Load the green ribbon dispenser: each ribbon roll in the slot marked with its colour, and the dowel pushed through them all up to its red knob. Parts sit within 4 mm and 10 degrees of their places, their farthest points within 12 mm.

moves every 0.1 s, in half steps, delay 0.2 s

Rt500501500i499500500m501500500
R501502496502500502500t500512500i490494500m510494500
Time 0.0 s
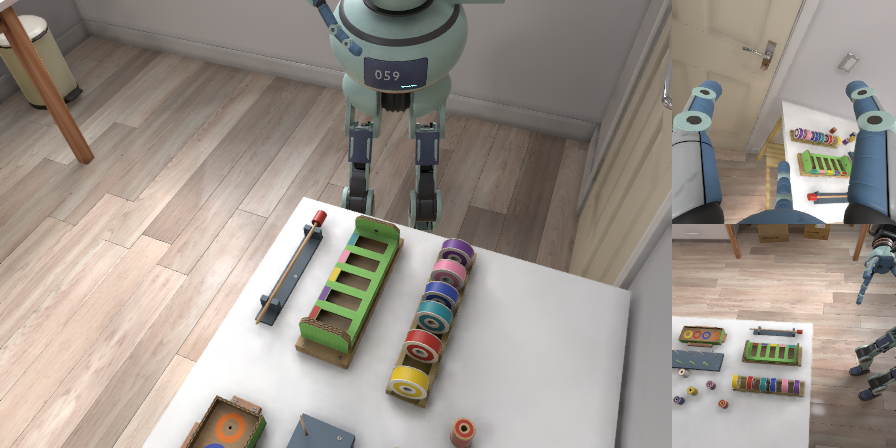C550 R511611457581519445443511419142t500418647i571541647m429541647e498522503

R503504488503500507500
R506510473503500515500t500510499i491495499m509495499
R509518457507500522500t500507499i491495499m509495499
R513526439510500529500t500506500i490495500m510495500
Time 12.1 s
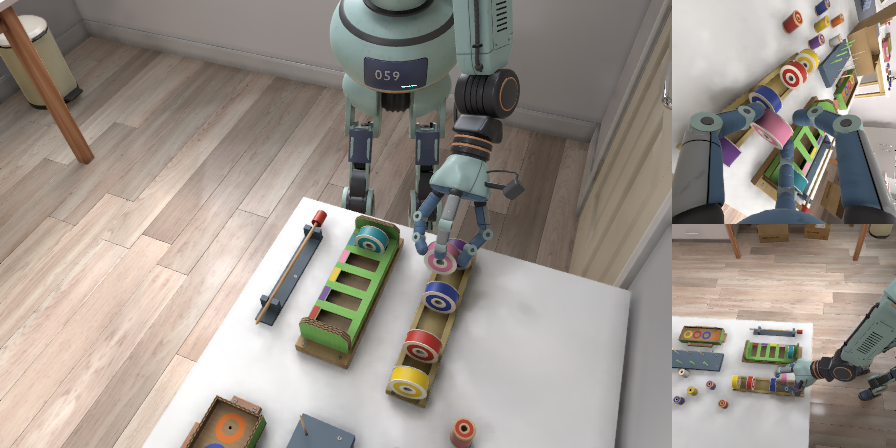C550 R530665369469563429408461506043t500466646i517510642m473520646e540551457

R402500517486502507500
R406508516487500505500
R427528517491500504500m508485496
R450546516495500503500
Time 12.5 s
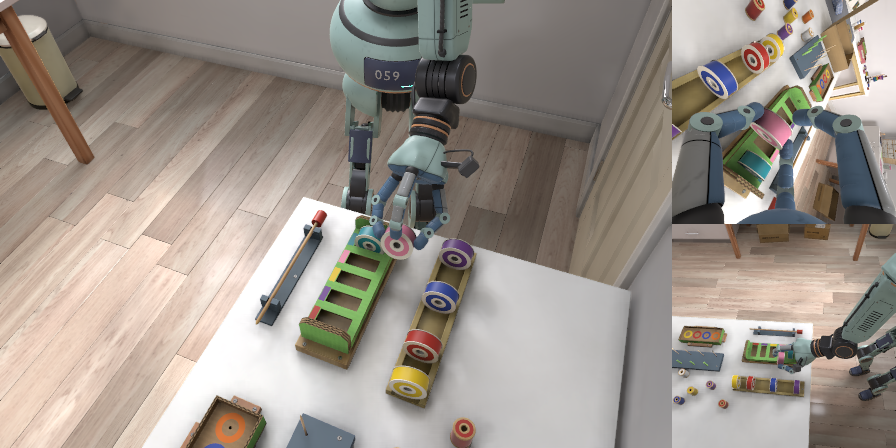C550 R513660373466554423410458510043t500465646i517510642m472520646e531547459

R473544511
R488530508
R497514503
R500504502
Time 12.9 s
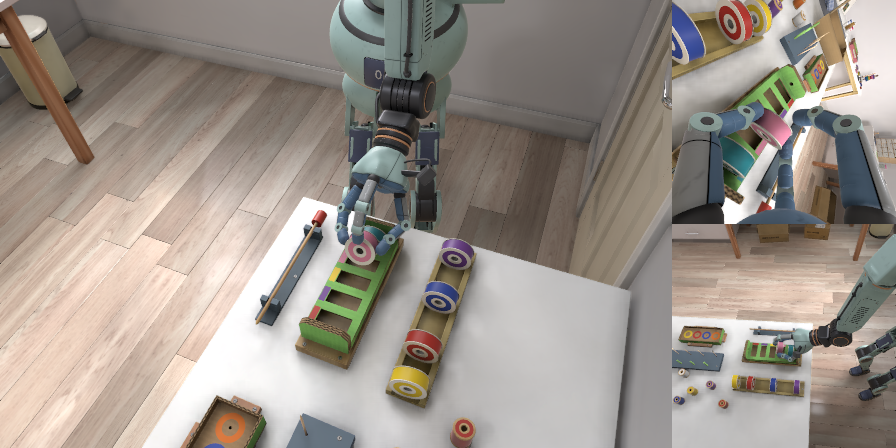C550 R501667376465550421411457512043t500465646i517510642m472519646e524553454

Rm508485496
R500500500
R502502500500502500500
R505508503502504498500
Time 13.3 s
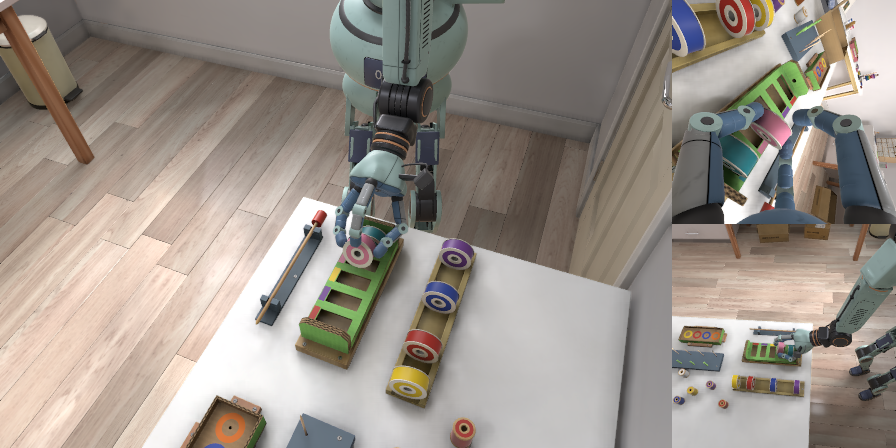C550 R500669376465550421411457512043t500465646i517510642m471519646e524554453

R509512506507506497500
R508512510
R506508510
R501508504505500497500
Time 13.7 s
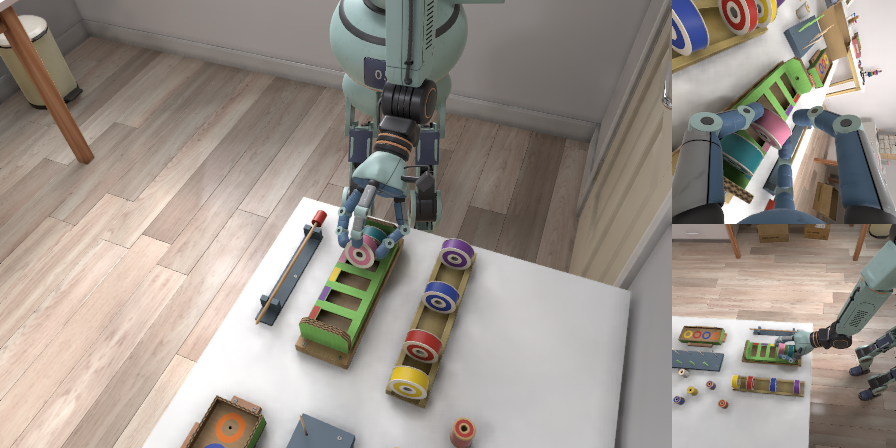C550 R501670377464552423411457513043t500465646i517510642m471519646e525555453

R499508496511500494500
R496510489520500492500
R495514487525500489500t500509498m506489497
R494514489523500489500t500503499m502496499
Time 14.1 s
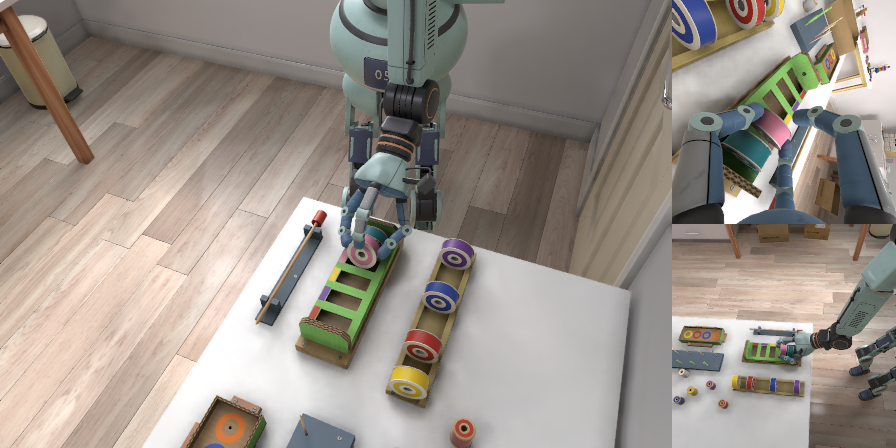C550 R502672378464556426410459512043t500465646i517510642m471519646e525555453

R496512491519500490500t500499500i501501500m499501500
R499506494511500494500t500497500i503502500m497501500
Rt500495500i505503500m496502500
Rt500485500i520511503m486505500
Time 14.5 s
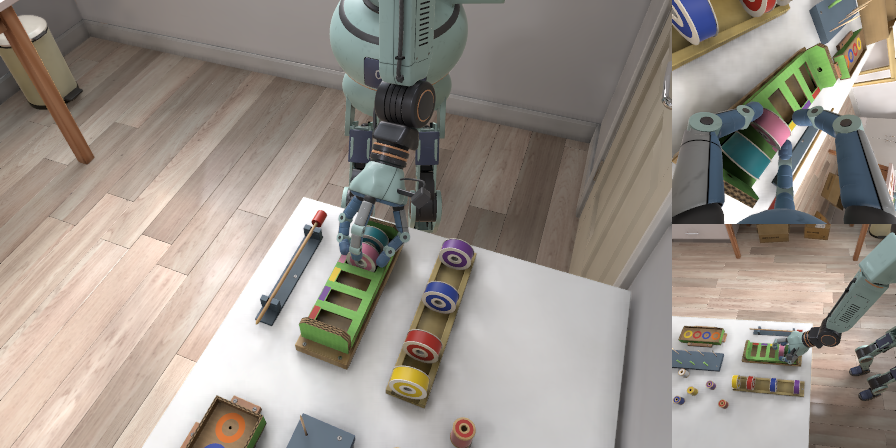C550 R501676376469570436407464506045t500464646i517510642m470520646e523553454

Rt500483500i520512504
Rt500493500i517510503m493503500
Ri509505501
Rt500503500
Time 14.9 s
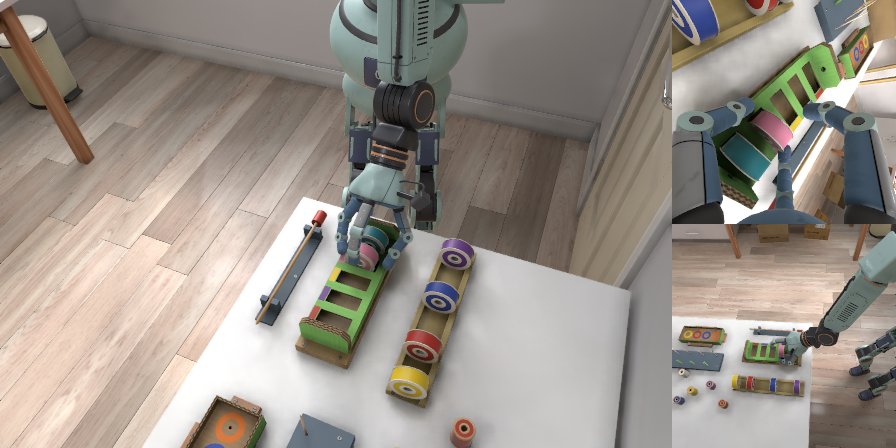C550 R501676376469572437407464505073t500451646i533519645m459524646e523553454

Rt500502500
R500496500
R500484500500498500500i501501500
R501468496
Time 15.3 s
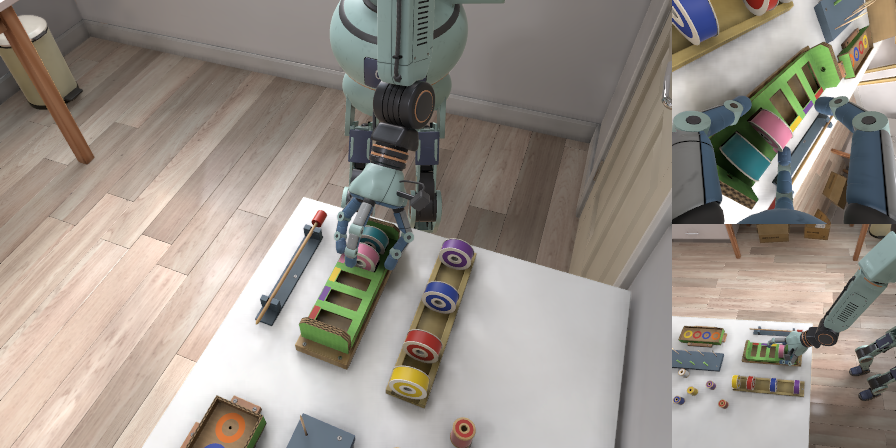C550 R501676376469571437407464505081t500451646i541524646m458525646e523553454

R503446486496496501500
R511440470494494501500
R522460437493494503500
R533488407493494503500
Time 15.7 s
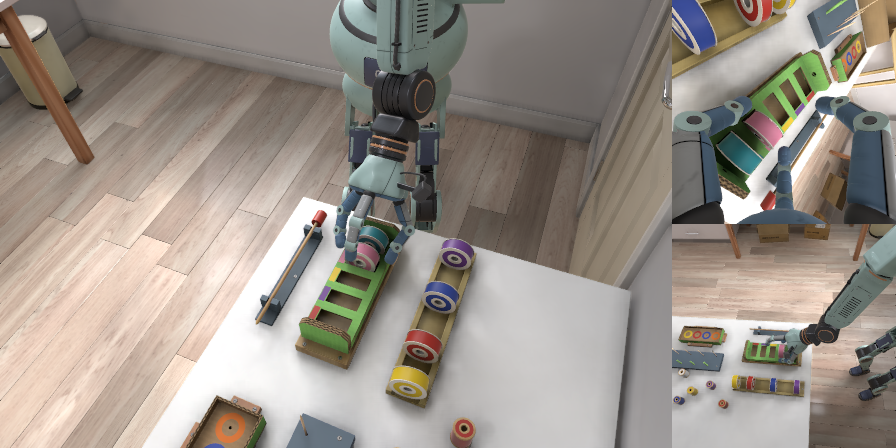C550 R501669374470571436407464504081t500451646i542524646m458525646e523549457

R535504395493494503500
R535508395494494501500
R537508397494494501500
R536510399493494503500
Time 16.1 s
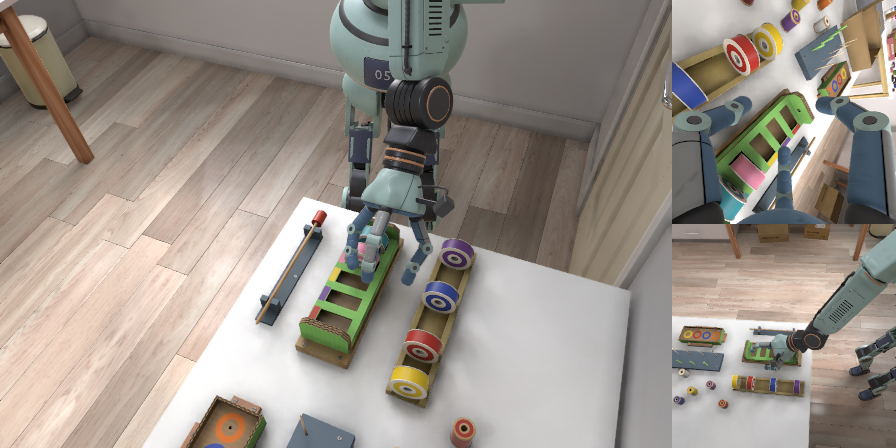C550 R507664357472567431407462502081t500451646i542524646m458525646e526554454

R533512405493494503500
R529512416494494501500
R520506439
R512502464496498501500
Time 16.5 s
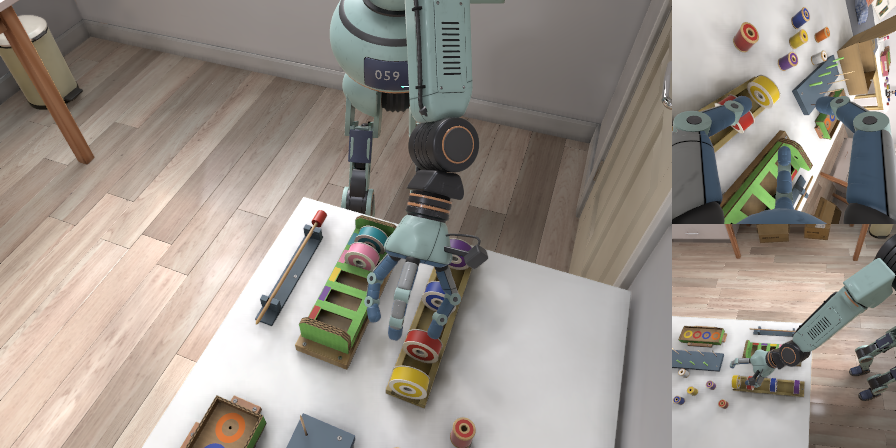C550 R514667335473564428408461499081t500451646i542524646m458525646e530568446

R505502485
hold
hold
R495508493
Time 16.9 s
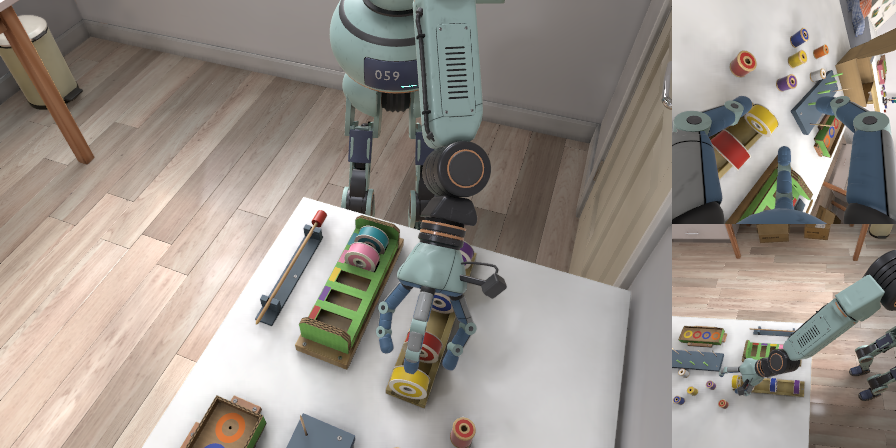C550 R517668327474562426408461499081t500451646i542524646m458525646e531576442

R491518486
R487536483502498500500
R487546483t500506500i495497500m505497500
R490542490t500512500i490494500m510494500
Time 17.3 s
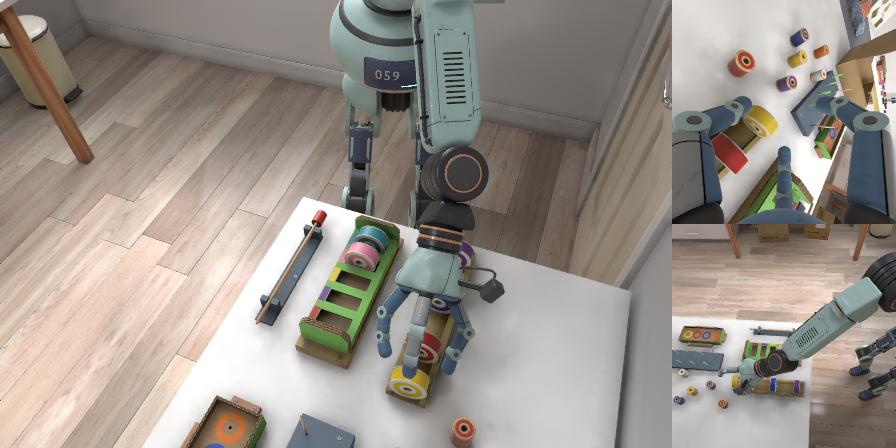C550 R516670325474562426408461499081t500451646i542524646m458525646e531579442

R497530497t500512500i490494500m510494500
R500516500t500501500i498499500m502499500
Rt500504499i494496499m506496499
Rt500508498i490494497m510493497
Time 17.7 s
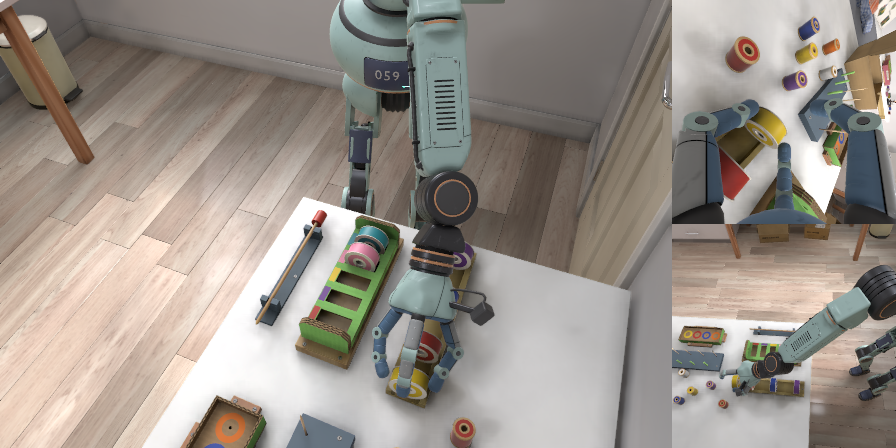C550 R514678323475563426408461498063t500461647i534520646m466520646e529587439

Rt500512497i486492496m514491496
hold
Rt500512497i493496498m512489496
R500498500t500512497i496497499m510488496
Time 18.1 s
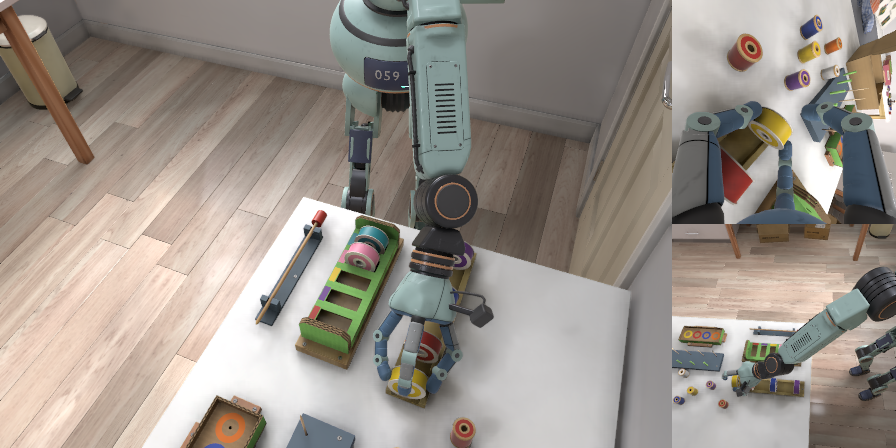C550 R514679323475563426408461498051t500464646i525514644m471520646e529588439

R500486500i497498500m509487497
R498472502
R489448506496502501500
R479430514493504503500m509486496
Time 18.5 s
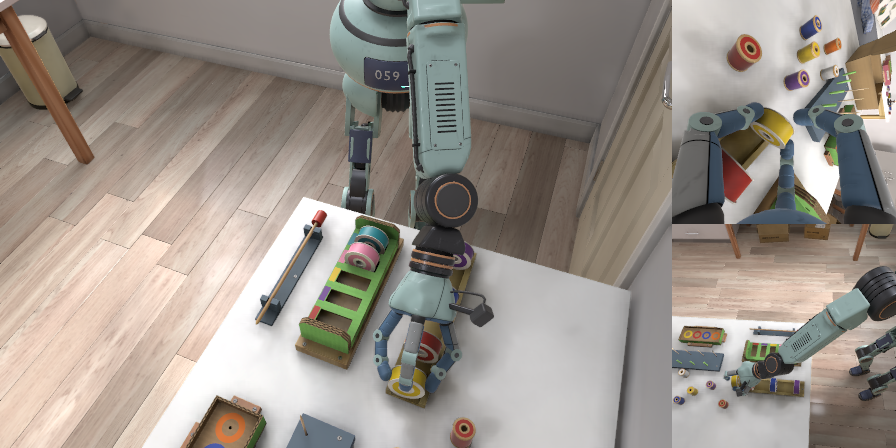C550 R514678323475563426408461498043t500465646i518510642m473520645e529587439

R471428529491506502500
R470442545491506504500m508485496
R471466565491504504500
R473488584491504504500
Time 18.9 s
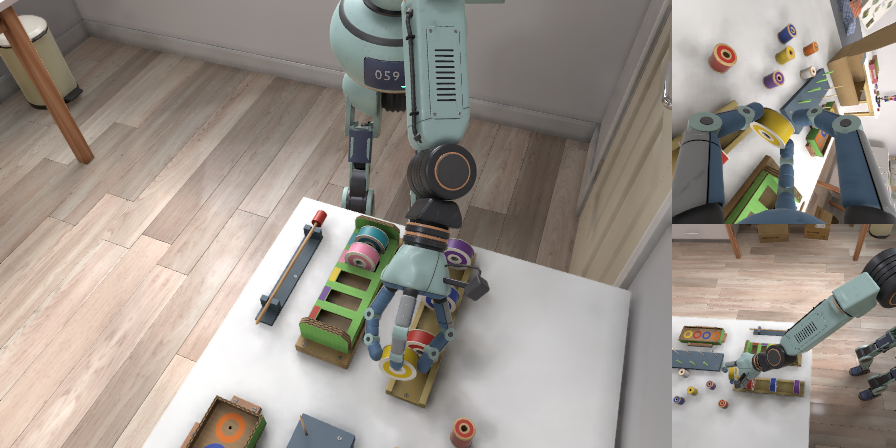C550 R510664326472559424409459502042t500466646i517510642m473520646e528575443

R473500596491506504500
R472502600489506504500
R472504602489506504500
R472508600491506504500
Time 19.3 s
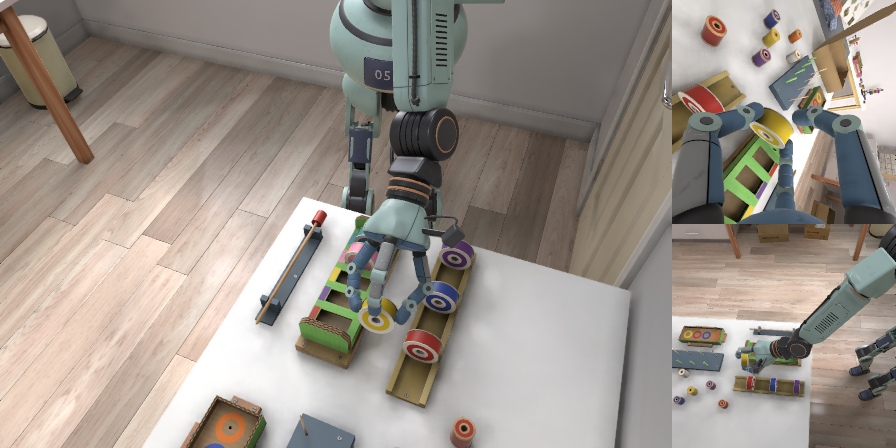C550 R504660343468552421410457508043t500465646i517510642m472519646e526561449

R472526582493506505500m508485496
R473546560495504503500
R479546532
R486536515
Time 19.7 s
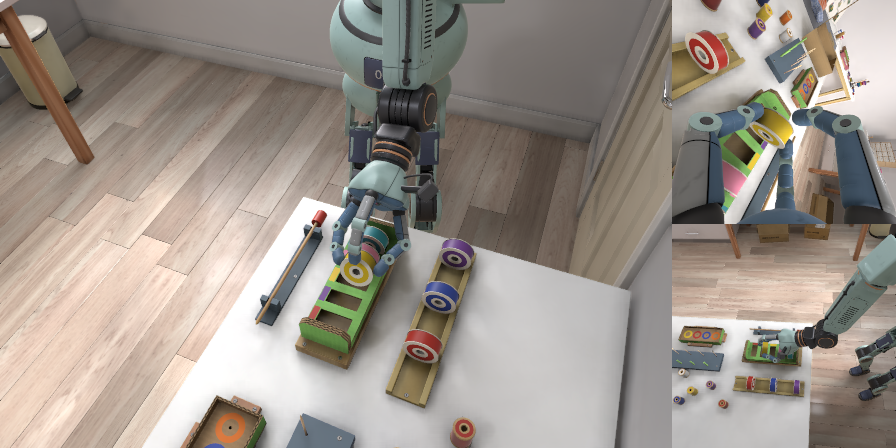C550 R499661363465545418411456514043t500465646i517510642m472519646e524555453

R495518505
R500506500500500502500
hold
R500500500
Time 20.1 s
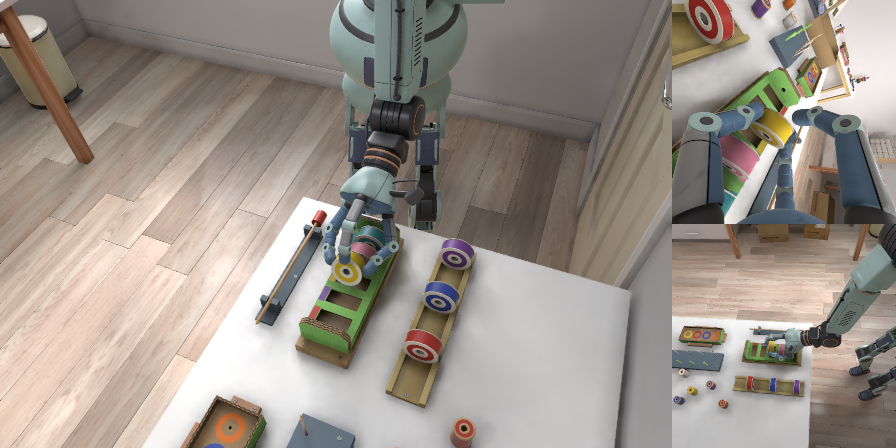C550 R496669368464545418412456515043t500465646i517510642m471519646e522560450

hold
R506504501502504498500
R512508501504506499500
R510510502
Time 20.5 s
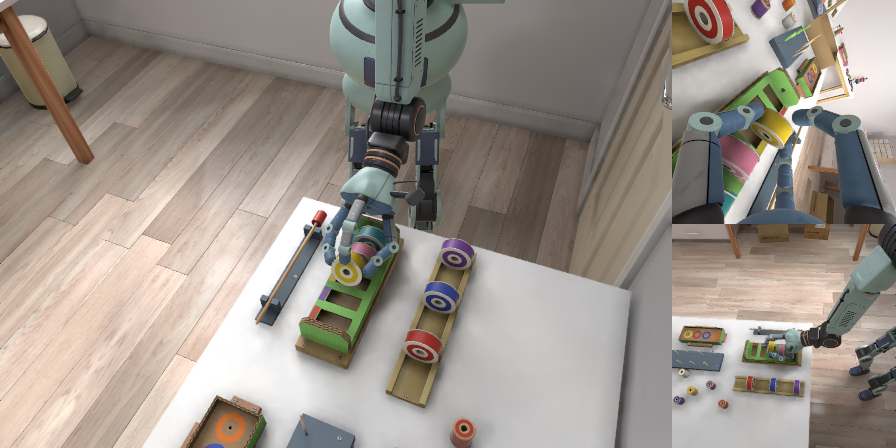C550 R496669368463544418412455515043t500465646i517510642m471519646e522560450

R503510505t500511498m508485495
R502508509
R504508509500500498500
R503508505505500497500
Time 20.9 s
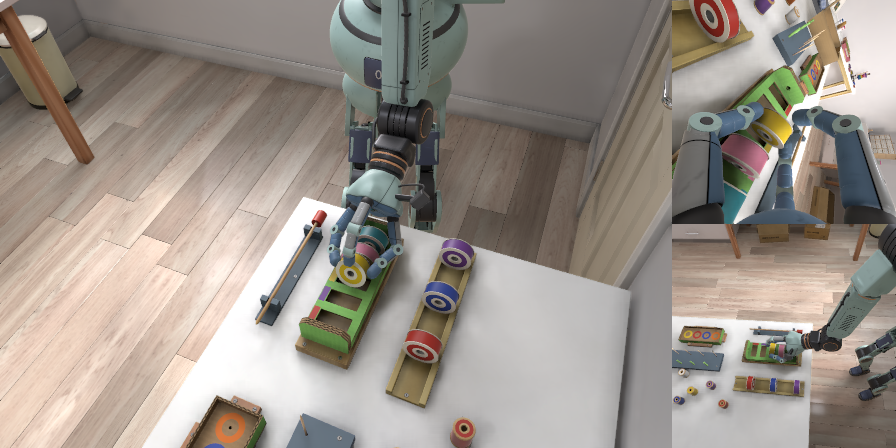C550 R497671369462546420412455516043t500465646i517510642m471518646e524561449

R499508496511500494500
R496510489518500492500
R495514487525500489500t500509498i501500500m507492497
R494514489525500489500t500503499i501500500m502497499
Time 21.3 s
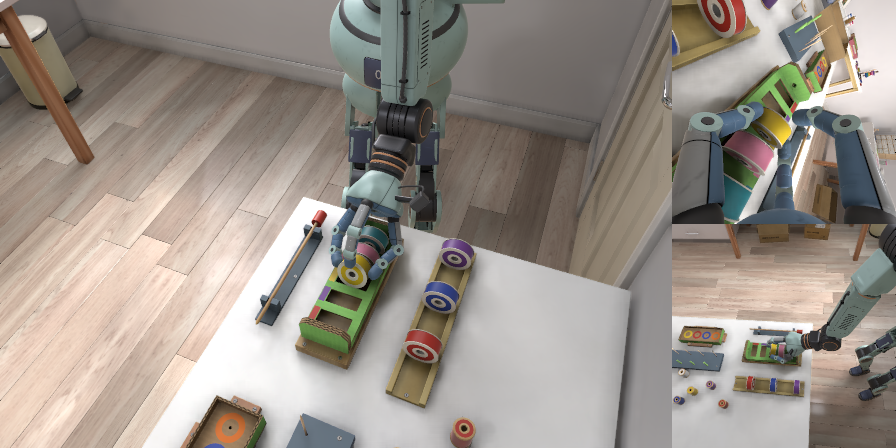C550 R498673369463551422411457514043t500465647i517510642m471518646e523560450

R496510491521500490500t500499500i501501500m499500500
R499506496511500494500t500496500i502502500m497501500
Rt500495500i504503500m496501500
Rt500485500i520511503m486506500
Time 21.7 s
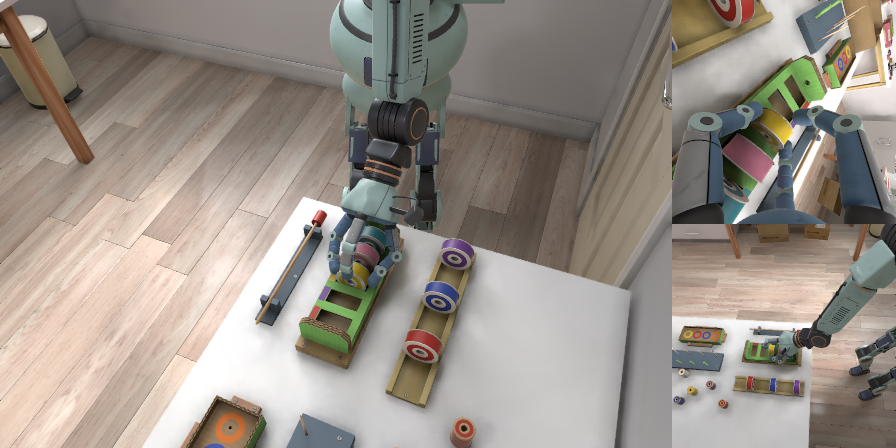C550 R497676367467565432408461508046t500463647i518510642m470520646e522558451

Rt500484500i521512504m485506500
Ri517510503m492503500
Rt500496500i509505501
R500496500t500504499i504503500
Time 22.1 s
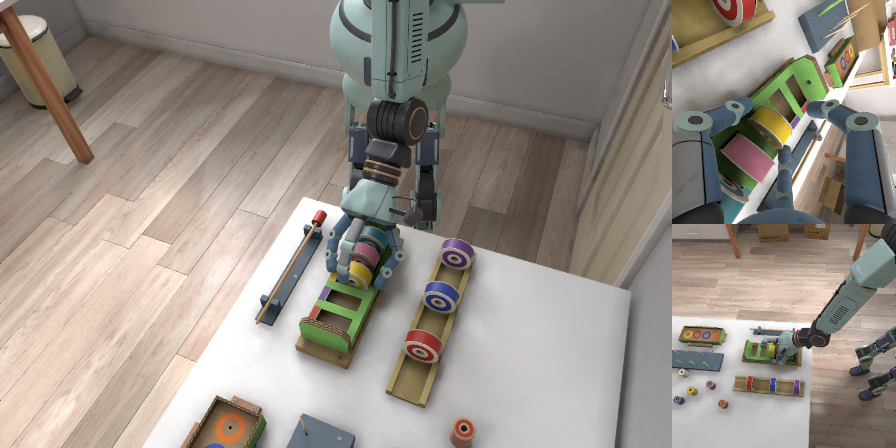C550 R497676367467566432408462507077t500449647i535520646m460525646e522558451

R500484500t500505500
R502466500i502501500
R508442502500500498500
R529440508502498498500m501500500
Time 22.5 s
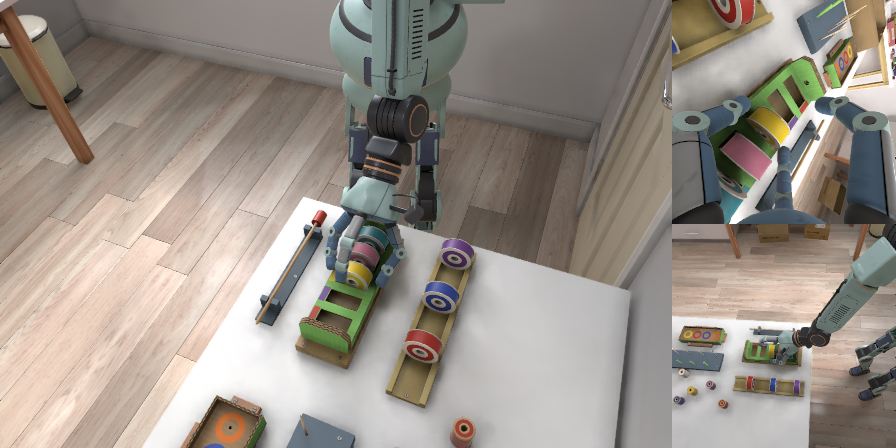C550 R497674367467566432408462507081t500450646i541524646m457524646e522557452

R563462520
R590490530502498498500
R599502534
R599506534
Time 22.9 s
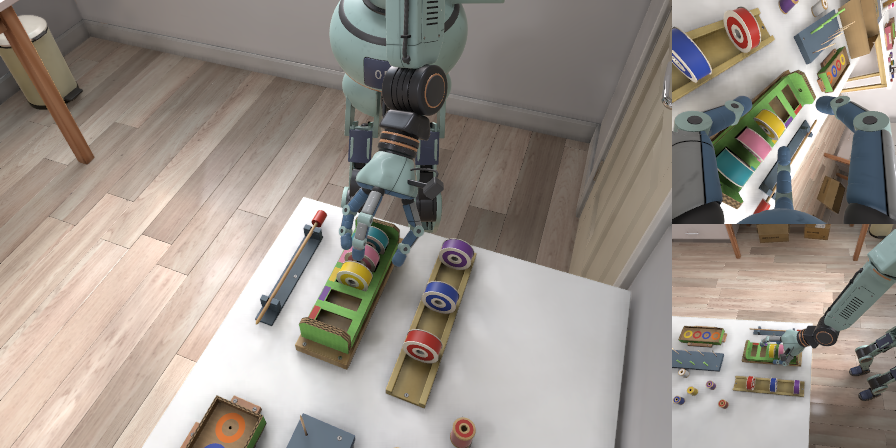C550 R506664370468567433408462506081t500451647i542524646m458524646e525549457

R597510534502500498500
R594514531
R588514529502498498500
R573512524
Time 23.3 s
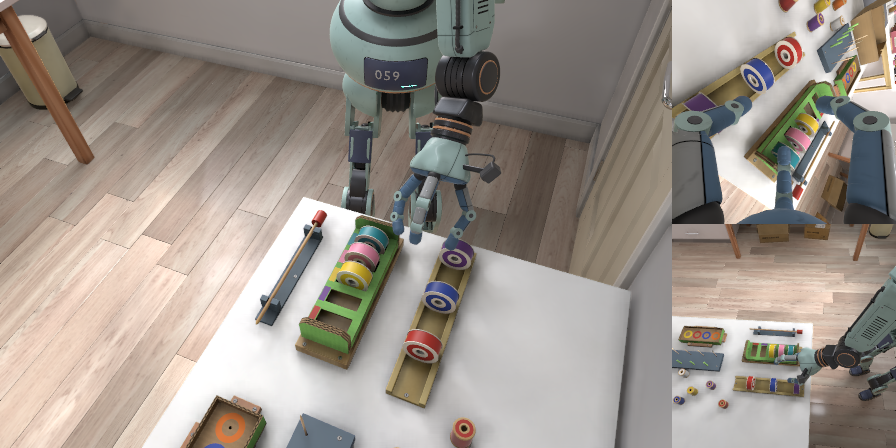C550 R527666377469568433407463505081t500451647i542524646m458524646e537546459

R548506517
R527504508
hold
R502500500
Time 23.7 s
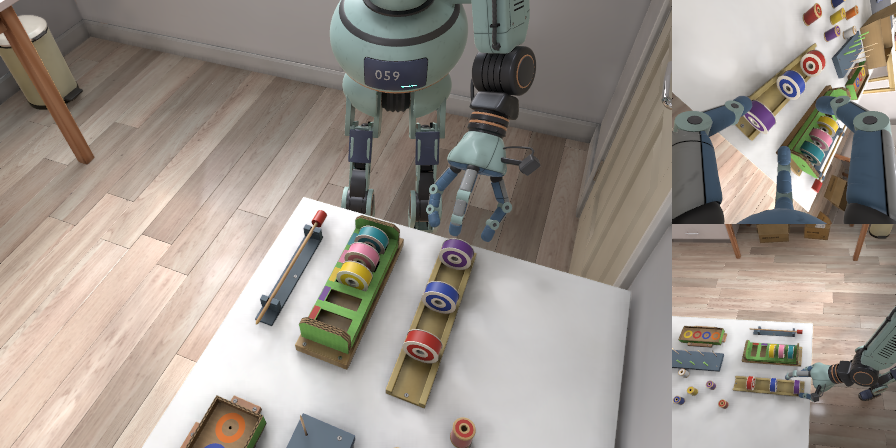C550 R541668382470568433407463504081t500451647i542524646m458524646e545547460

hold
hold
R495508493
R493518486
R492534482
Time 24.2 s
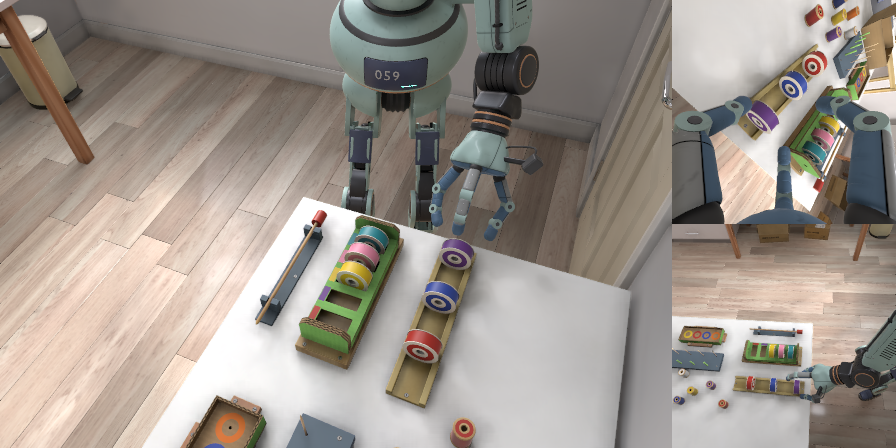C550 R542668382470568434407463504081t500451647i542524646m458524646e546547460

R490544481t500506500i495497500m505497500
R492542488t500512500i490494500m510494500
R499530496t500512500i490494500m510494500
Rt500502500i498499500m502499500
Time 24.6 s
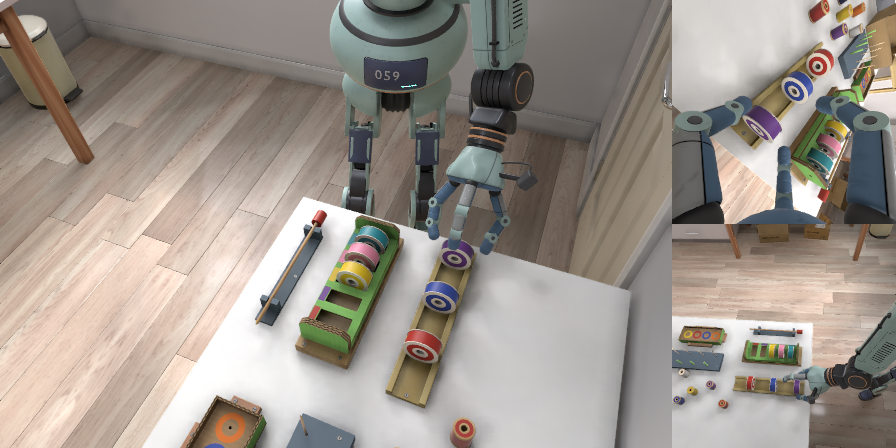C550 R540674379470569434407463504079t500452647i541524646m459524646e546553456

R500504502t500505499i494497499m506496499
R500502500t500508498i489494497m511492497
R500502500t500512497i486492496m514491496
hold
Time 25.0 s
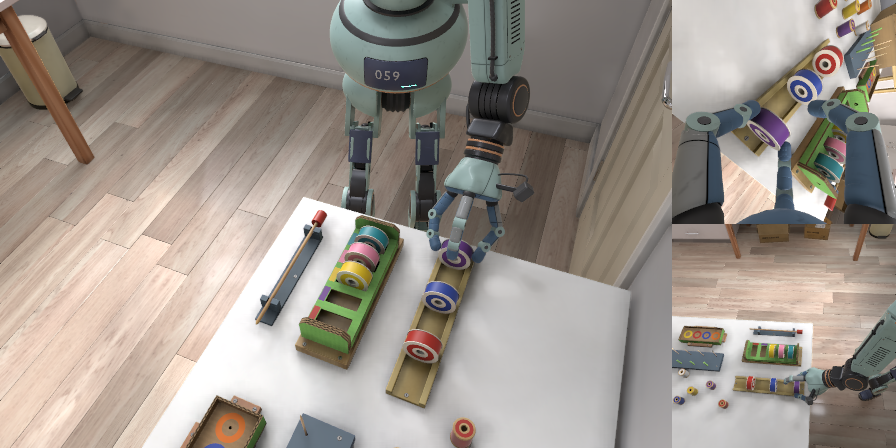C550 R540678378470568433407464504061t500461647i534519646m467520646e546556454

Rt500513497i493496498m512489496
R500498500t500513497i495497499m510487496
R500486500i497498500
R498472502t500511497m508486496
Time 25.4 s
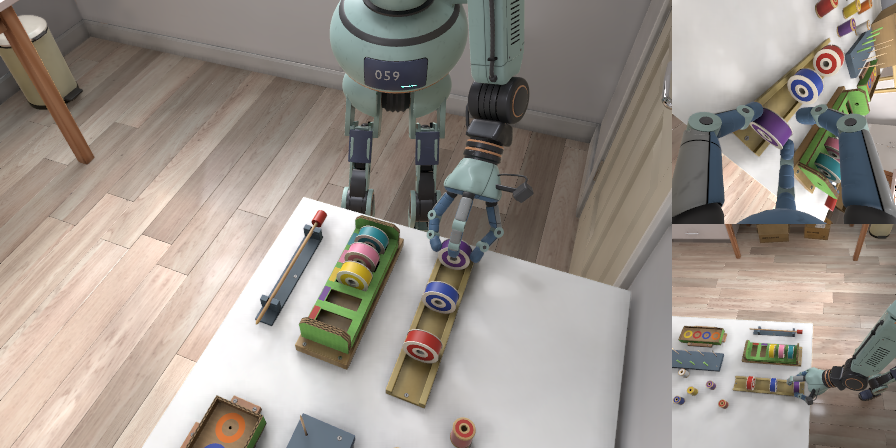C550 R540678378470569434407464504046t500465646i520512643m473521646e546556454

R489448506498500502500t500511497m509485496
R476430507493500503500
R456428496491500504500m509485496
R434438482490500506500
